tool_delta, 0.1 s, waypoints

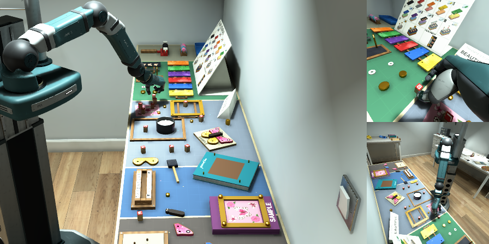R -128 965 2039, -16 89 43, 94 0 35, 20, tips 15 23 125, 15 71 126, 6 43 75. Base. Camera 1017, 1 48 87, 100 -1 0

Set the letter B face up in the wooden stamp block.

R500499517500499500493t500505500i500495500m500500500 B501500500
